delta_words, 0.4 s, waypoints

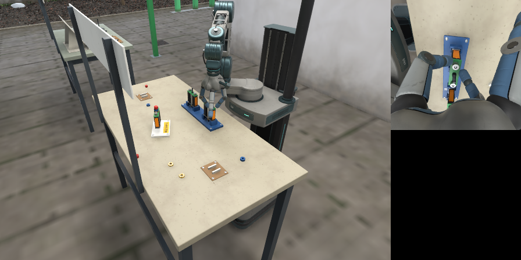R 70 606 1065, 0 100 0, -99 0 14, 25, tips 0 -21 158, 124 0 139, 0 22 158, -123 0 139. Base. Camera 732, -1 58 81, 100 2 0

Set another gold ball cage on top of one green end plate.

R up 49 tipaway 0 close 2t500501500i500500499m500499500r500500499
